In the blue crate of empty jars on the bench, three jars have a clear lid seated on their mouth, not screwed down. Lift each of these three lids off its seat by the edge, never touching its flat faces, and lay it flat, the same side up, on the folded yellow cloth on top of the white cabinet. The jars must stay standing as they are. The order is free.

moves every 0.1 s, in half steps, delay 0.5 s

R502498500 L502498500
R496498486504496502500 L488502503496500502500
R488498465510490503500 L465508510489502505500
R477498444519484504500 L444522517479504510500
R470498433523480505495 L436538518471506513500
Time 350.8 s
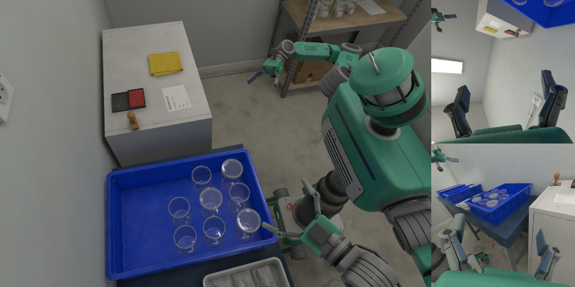C556 R552700458446518418427539556116e664705514 L541649306440517578433543439116e634657207

R469498423527476507500e387452549 L440552517468508516500
R468498417529474509492 L445562514468506518500
R466498415529474509500 L449572514468506518500
R466498415527474507490 L455574511468506516500
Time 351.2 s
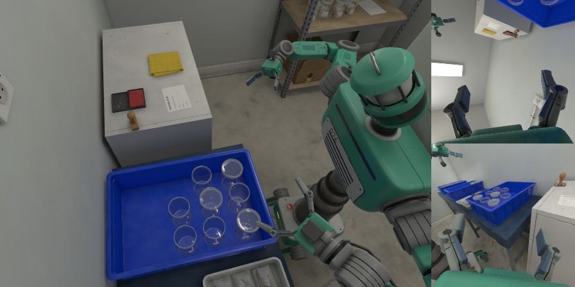C556 R549700451451523416423534554116e656701519 L535652308440521577431535437116e628652209

R468498417527476507500 L461576509468506516500
R468498415529476509500 L463578508468506518500
R468498419527476507500 L467576508468506516500e455452542
R469498425525478507500 L471570507469506514500e456428557
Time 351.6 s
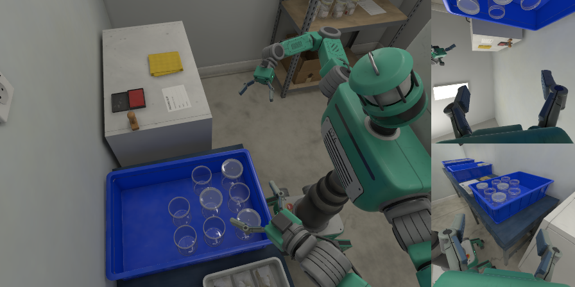C556 R542701434466539414412519544109e629689529 L522665312441532574424511435116e615647213

R474498429523480507495 L477568509473506513500
R474496431523480507500 L479566509473506513500
R472496433523478505500 L478564505471504513500
R470498429525478507500 L476562501470502516500
